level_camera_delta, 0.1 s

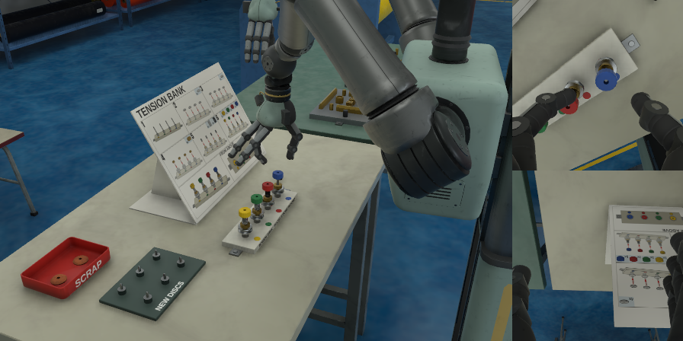R 18 397 1494, 0 100 0, -30 0 -95, 126, tips 0 -75 145, 23 74 147, 0 74 147, -23 74 147. L 40 572 1180, -4 100 -1, 91 4 41, 53, tips 0 42 145, 23 -102 129, 0 -28 147, -23 -103 129. Base. Camera 701, 0 46 89, 100 1 0

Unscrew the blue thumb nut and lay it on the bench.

R500500500500500500500 L507509503500546499487t500490500i500501500m500504500r500500501 B500500500
